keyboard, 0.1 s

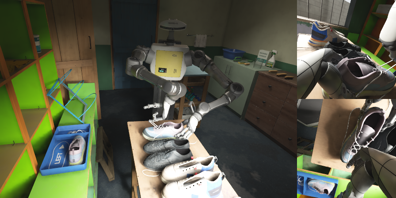R 25 514 868, -92 37 12, 36 93 -11, 54, tips 10 0 134, 16 93 137, 7 47 80, -11 43 72. L 203 627 858, -77 63 2, 3 0 100, 66, tips 12 -8 134, 26 -90 135, 7 -90 135, -11 -92 131. Base. Camera 869, 2 43 90, 100 -5 0

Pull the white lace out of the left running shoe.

R> x1 index 0 2 0 L> x15
